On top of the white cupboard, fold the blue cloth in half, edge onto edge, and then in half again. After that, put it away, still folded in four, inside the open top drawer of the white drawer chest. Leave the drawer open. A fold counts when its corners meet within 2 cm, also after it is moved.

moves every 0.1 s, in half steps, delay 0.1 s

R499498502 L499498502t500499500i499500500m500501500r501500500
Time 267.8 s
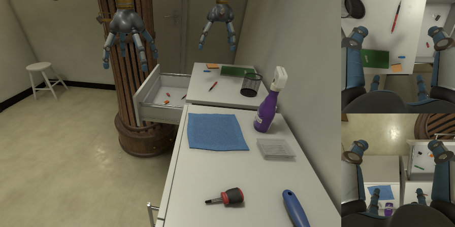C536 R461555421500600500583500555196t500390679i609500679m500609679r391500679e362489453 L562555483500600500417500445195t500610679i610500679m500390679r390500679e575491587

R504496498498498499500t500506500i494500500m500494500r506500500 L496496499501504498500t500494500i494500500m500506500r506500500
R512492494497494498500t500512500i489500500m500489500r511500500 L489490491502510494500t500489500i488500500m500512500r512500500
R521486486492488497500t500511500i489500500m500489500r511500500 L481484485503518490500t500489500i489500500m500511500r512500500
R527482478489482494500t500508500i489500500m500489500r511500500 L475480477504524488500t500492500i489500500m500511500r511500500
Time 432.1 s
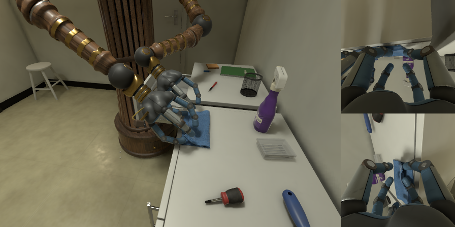C536 R514595354576559471486558580047t500467679i533500679m500533678r467500679e385489407 L521595392568559456503557582047t500533679i533500679m500467679r467500679e543535499

hold
R500496503 L502496501
R500496503 L500496503
R500494503 L500496503
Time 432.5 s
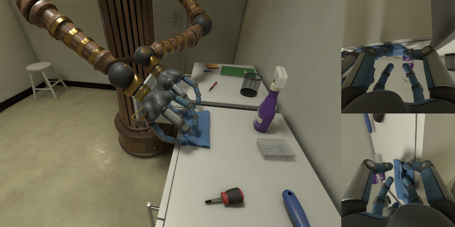C536 R514594354576559471486558580046t500467679i533500679m500533678r467500679e385488407 L521594392568559456503557582046t500533679i533500679m500467679r467500679e543535499

L500496503
hold
R500496503 L500496503
hold
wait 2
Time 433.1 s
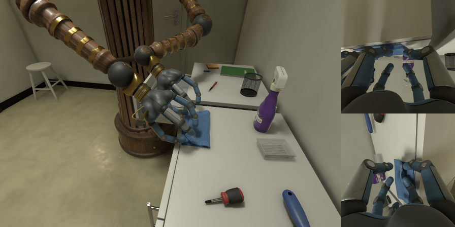C536 R514594354576559471486558580046t500467679i533500679m500533678r467500679e385488407 L521594392568559456503557582046t500533679i533500679m500467679r467500679e543535499

hold
R489498504t500494500i506500500m500506501r494500500 L492492504t500502500i502500500m500498500r498500500
R475498506t500489500i511500500m500511501r489500500 L485486506
R459496506503500500500t500490500i511500500m500511500r489500500 L481480511500504500500i501500500
R448494502504504498500r493500500 L485476519502510501500
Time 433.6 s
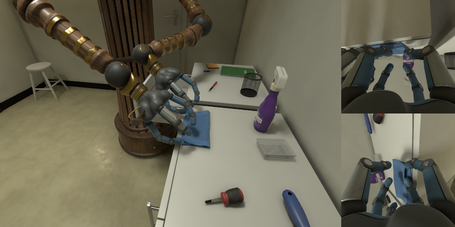C536 R511594355576559471486558581062t500459679i540500679m500540679r460500679e382488407 L519592392568559456503557582050t500535679i535500679m500465679r466500679e542535498

R441490487511510493500t500498500m500503500 L496470528500518503500e545494520
R440486473519516489500 L508468535500524503500e566490532
R439484465523520487500 L516466538503528502500
R445486467526522487500 L514468537503530502500
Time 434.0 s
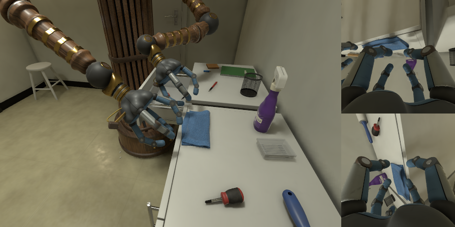C536 R497592350576557470497549587070t500456679i545500679m500545679r455500679e370489410 L518585398559560447515557581050t500535679i535500679m500465679r465500679e552533503

R460492476527522485500 L515476520503530502500
R476496486526520487500 L514484498503530502500
R485498490527520488500 L514488486506530502500
R489498494527520488500 L515490481506530502500e543468516
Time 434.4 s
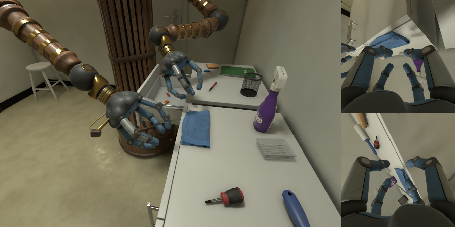C536 R489591345577556469516530594070t500456679i545500679m500545679r455500679e362493414 L521581400545563436532555577050t500535679i535500679m500465679r465500679e567531512

R490498497527520488500 L516490480503530502500
R487498497527518488500 L515490478505532504500
R487496494527518488500 L515490478506532502500
R487498494527520488500 L516490480504532501500
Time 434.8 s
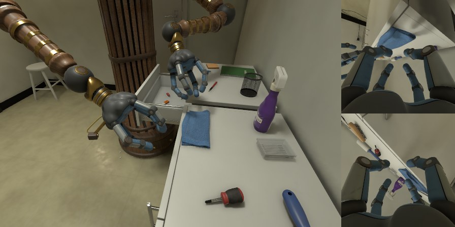C536 R486591344578555469532507594070t500456679i545500679m500545679r455500679e360494415 L523579394528566430549552570050t500535679i535500679m500465679r465500679e576524516

R487498494527520488500 L515492478505530504500e531462512
R487498494527520488500 L516492480505530504500e528458507
R488498496526518490500 L515490481503528502500
R490498497523516490500 L514490483503526502500
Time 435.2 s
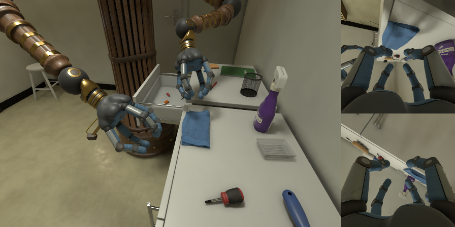C536 R483591342578554469546483587070t500456679i545500679m500545679r455500679e358494415 L525578389511569428563551558050t500535679i535500679m500465679r465500679e583516518

R491496495520516490500 L511492483503524502500
R491498495520514490500 L511492486503522502500
R491498498518512494500 L509494489503518502500
R493498499514510496500 L507494491502514501500
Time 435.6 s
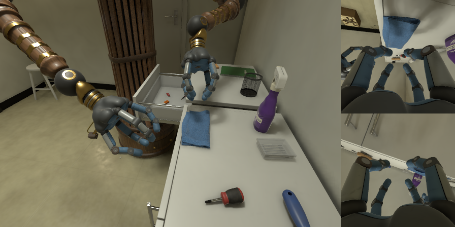C536 R481591340579553469554466577070t500456679i545500679m500545679r455500679e357494416 L527577385498571429572550548050t500535679i535500679m500465679r465500679e587509519

R496496499509508495500 L507494495503512500500
R496496499508506496500 L505496497503510500500
R497498500504504498500
hold
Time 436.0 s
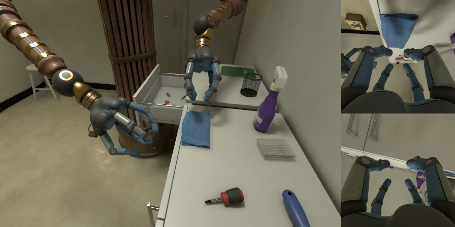C536 R480591340579553468557458571070t500456679i545500679m500545679r455500679e357494416 L528576383492572431576549543050t500535679i535500679m500465679r465500679e588504518

R502498504500500500500 L500498503
hold
R500496503 L500500500
L498510486502500501500
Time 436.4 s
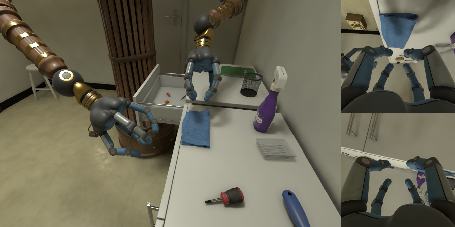C536 R480591340579553468557458571070t500456679i545500679m500545679r455500679e357494416 L528576383492572431576549543050t500535679i535500679m500465679r465500679e588503518

L498522468504500501500e471494459
L496532451506500499500e455494441
L495540438508498499500
L494544437508498499500
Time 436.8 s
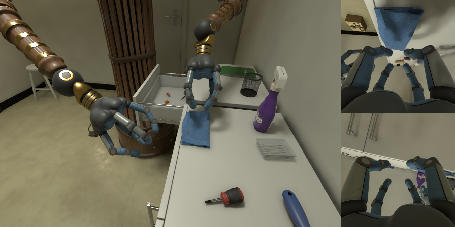C536 R480591340578553468557458571070t500456679i545500679m500545679r455500679e357494416 L527582374492575434576548545050t500535679i535500679m500465679r465500679e583503511

L494542439507500498500
L496540453506500499500
L498538470503498500500
L500534487501498498500
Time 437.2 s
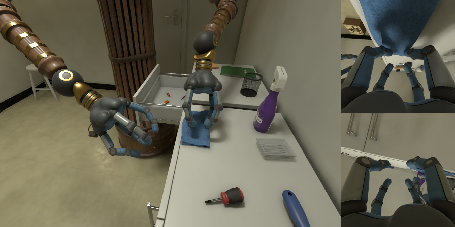C536 R480591340578553468557458571070t500456679i545500679m500545679r455500679e357494416 L526593361492578438576545548050t500535679i535500679m500465679r465500679e569504499

L498526499e476512486
L499514504
hold
Lt500502502i502501501
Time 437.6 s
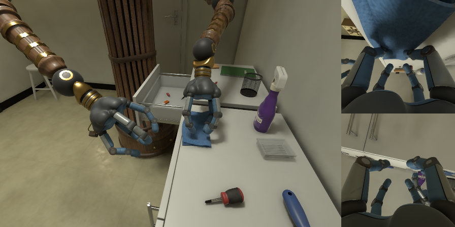C536 R480591340578553468557458571070t500456679i545500679m500545679r455500679e357494416 L526597360493578438576544548048t500533678i533499678m500465679r465500679e565507496

Lt500503502
hold
Lt500504501i503501501
L499504504
L491504505500502500500t500504502
L481504508500506500500t500505502i504501502
L471504511500508500500
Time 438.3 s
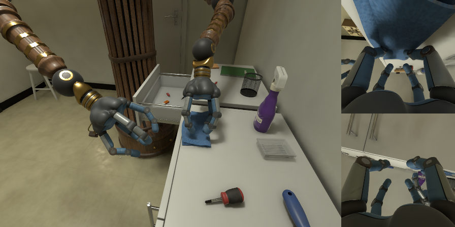C536 R480591340579553468557458571070t500456679i545500679m500545679r455500679e357494416 L525597360493579439577544547049t500534679i533500678m500465679r465500679e565507496

L469504511500506500500
L466504511500506503500i505501502
L466506511500508503500
L471506511500508500500i505500502
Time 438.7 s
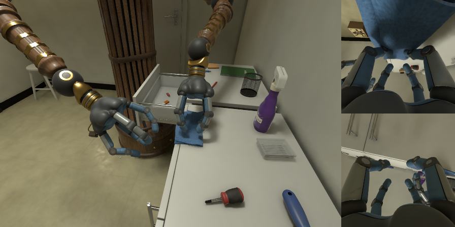C536 R480591340579553468557458571070t500456679i545500679m500545679r455500679e357494416 L518597361489579439579544543050t500535679i533501679m500465679r465500679e564507496

L477504510500506500500i506500502
L487504507t500504502
Li506499501
hold
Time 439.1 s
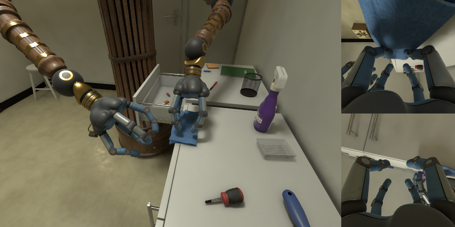C536 R480591340579553468557458571070t500456679i545500679m500545679r455500679e357494416 L515597362488579439580544540050t500535679i535501679m500465679r465500679e563507495

Lt500504501
R500498503503502500500 L498502506
R499500504516508492500 L498490506
R497500508534516483500 L499476507
R494502511551526477500 L505464517i502499501
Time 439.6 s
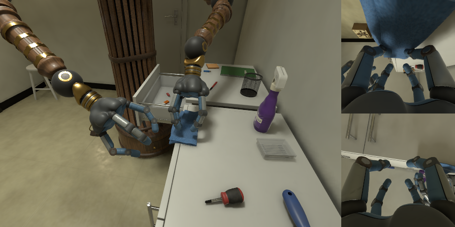C536 R480591340579553469558449564070t500456679i545500679m500545679r455500679e357494416 L514595362487579440580544540052t500537679i538500679m500465679r465500679e564507496

R494502513562532473500 L508462529500498500500t500499500i497500500
R496502515565532470500 L512476543500496500500t500497499i496500499e533486523
R496502512565534470500 L516490551500496500500e533494526
R494504511568534469500 L516498554502496501500e534504532
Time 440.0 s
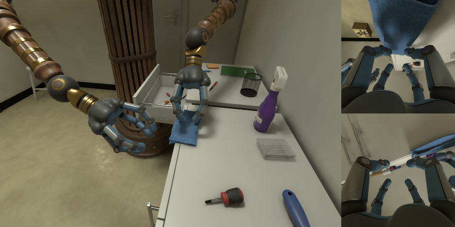C536 R479592342584548474553417517070t500456679i545500679m500545679r455500679e357494416 L517589369489578439580544542052t500536679i536500679m500465679r465500679e571503499

R493506512568532469500 L515500555502496501500e531508532
R494504513568532469500 L515504552500494500500e528510532
R496506515566534471500 L513508548
R499510514566532471500 L508524535502498501500
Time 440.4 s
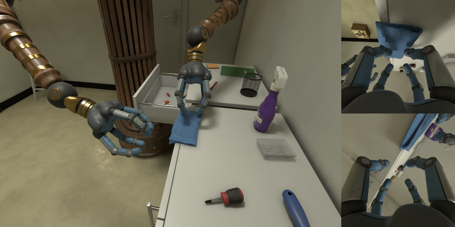C536 R478593345588540474528413459070t500456679i545500679m500545679r455500679e357496417 L520590380491579439578544545051t500536679i536500679m500465679r465500679e579504508

R503514515569528470500 L506534518
R506520518572524470500 L502534507
R509522517570524469500e524532499 L500524503
R509522517570524469500e513550510 L500510503
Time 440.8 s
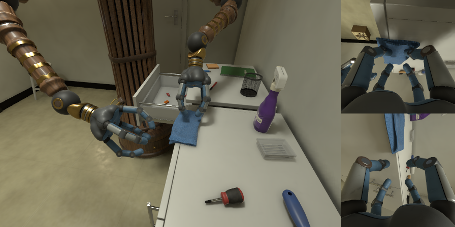C536 R479597348591533475497445416070t500456679i545500679m500545679r455500679e359499416 L521597383491579439577544546049t500534678i535500679m500465679r465500679e580509511

R507522521572524470500e507550513
R510522520572524470500e505552517
R514520521572524470500e510550513 Lt500503502i501502501
R519520525571522472500e517536508 Lt500504502
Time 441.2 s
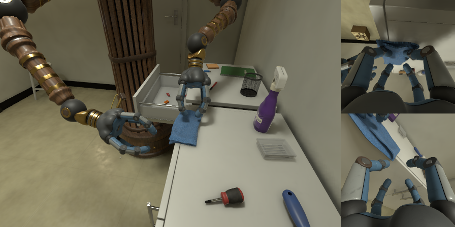C536 R481602352593525474473501404070t500456679i545500679m500545679r455500679e359510419 L521597383491579439577544546048t500532678i534498678m500465679r465500679e580509511

R523516529569518473500e515536510 Li501503501
R525514530563514475500e514534508 Lt500505502
R522512527555512479500 Li502503501
R518508522542510485500 Lt500506502i502503501
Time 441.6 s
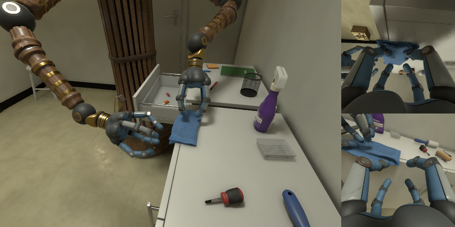C536 R486606357594519473467553422070t500456679i545500679m500545679r455500679e361517422 L521597383491579439577544546048t500533678i534499679m500465679r465500679e580509511

R515504517529506489500
R508502509515504494500 Lt500506502i502503501
hold
Li503503501
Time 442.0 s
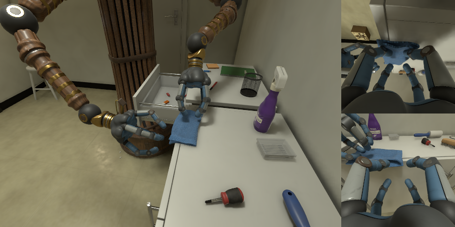C536 R488607360594518472468570436070t500456679i545500679m500545679r455500679e363519422 L521597383491579439577544546049t500534678i534500679m500465679r465500679e580509511

Lt500506503
Lt500507503
L499506502500502500500
L498506503500504500500
L495506503499504502500i503503501
L495506503499504502500t500507502
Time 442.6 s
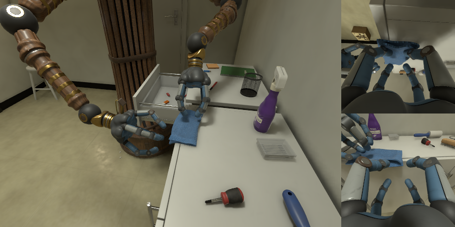C536 R488607360594518472468569435070t500456679i545500679m500545679r455500679e363519422 L521597383491579440578543545049t500534679i534500679m500465679r465500679e580509511

L495506503
L495506503500502503500i504502501
L496506505500502503500
Li504501501
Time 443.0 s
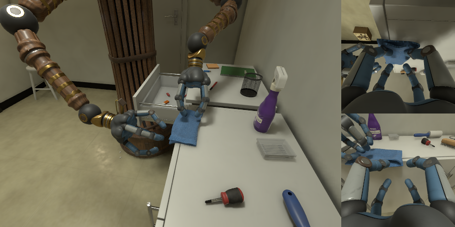C536 R488607359594518472468569435070t500456679i545500679m500545679r455500679e363519422 L520597383489579439579544543051t500536679i534502679m500465679r465500679e580509511

hold
Lt500505502i504500501
hold
L495506503500502500500
L492506504500506500500i503500501
L491506505500506503500e497494495
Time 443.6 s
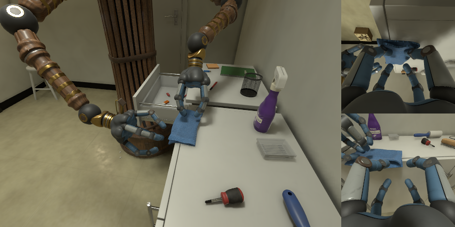C536 R488607359594518472468569435070t500456679i545500679m500545679r455500679e363519422 L520597384489579440580543541051t500536679i535501679m500465679r465500679e580509511

L491506505500506503500t500504502
L492508504i503500501
R500498503
L495506503500502503500i503499501
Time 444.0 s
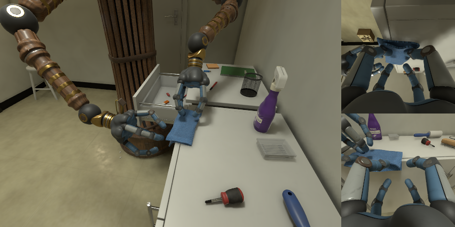C536 R488607360594518472468569435070t500456679i545500679m500545679r455500679e363519422 L519597384487579440581543539050t500535679i535501679m500465679r465500679e580507510

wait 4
Li502500501
Rt500498500i502500500m500502500r498500500
R503498505t500492500i507500500m500507500r493500500
R508498506500502500500r493500500
